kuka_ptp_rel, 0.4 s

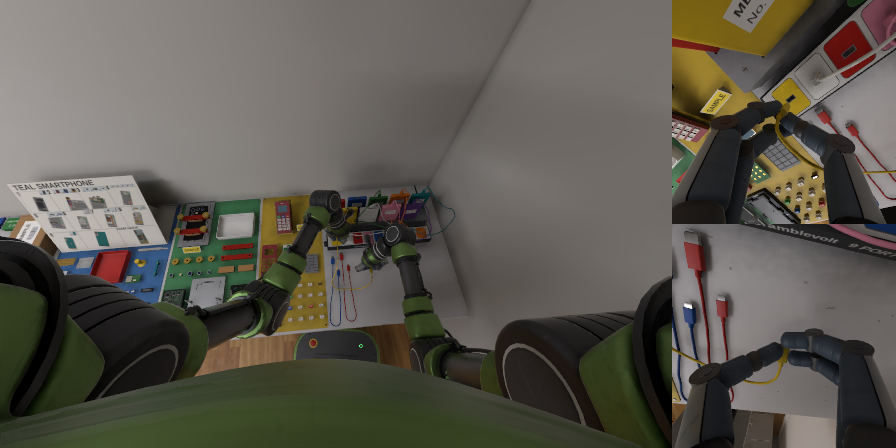R joints -7 -4 90 38 -97 74, 401 -114 42, 1 0 -100, 40 -92 1, 0, tips 0 -9 129, 12 6 129, -12 10 131. L joints -21 12 79 28 -97 72, 505 27 87, 17 11 -98, -62 -76 -20, 0, tips 0 4 142, 12 -10 146, -12 6 142. Torso joints 816. Base. Head 3 62. Camera 98 3 953, 47 2 -88, 5 -100 0

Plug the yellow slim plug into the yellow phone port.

R: GRIP(0.0)
L: PTP_REL {A1 0.00, A2 0.36, A3 -2.84, A4 -0.11, A5 2.18, A6 -1.19}
